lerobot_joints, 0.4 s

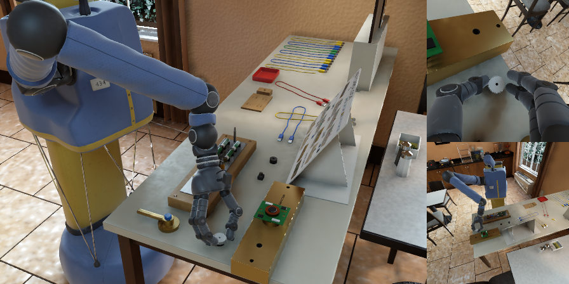R joints 123 21 -132 111 -70 -15 -83, 849 -203 32, 51 -33 -80, -29 -94 20, 35, tips 0 -29 177, 15 28 178, -15 28 178. Torso joints 486. Base. Camera 1393 -814 816, -58 63 -52, 74 67 -1
{"j1.pos": 123.1, "j2.pos": 20.9, "j3.pos": -132.2, "j4.pos": 110.7, "j5.pos": -69.6, "j6.pos": -14.5, "j7.pos": -82.9, "grip.pos": 23, "thumb_x.pos": 0.0, "thumb_y.pos": -29.4, "thumb_z.pos": 176.8, "index_x.pos": 15.2, "index_y.pos": 27.8, "index_z.pos": 178.3, "middle_x.pos": -15.2, "middle_y.pos": 27.9, "middle_z.pos": 178.1, "t1.pos": 485.6, "forward.pos": 0.0, "left.pos": 0.0, "turn_left.pos": 0.0}

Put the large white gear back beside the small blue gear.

{"j1.pos": 123.1, "j2.pos": 21.0, "j3.pos": -132.2, "j4.pos": 110.6, "j5.pos": -69.6, "j6.pos": -14.5, "j7.pos": -82.9, "grip.pos": 15, "thumb_x.pos": 0.0, "thumb_y.pos": -24.4, "thumb_z.pos": 176.8, "index_x.pos": 15.2, "index_y.pos": 20.3, "index_z.pos": 178.3, "middle_x.pos": -15.2, "middle_y.pos": 23.4, "middle_z.pos": 178.1, "t1.pos": 485.6, "forward.pos": 0.0, "left.pos": 0.1, "turn_left.pos": 0.0}
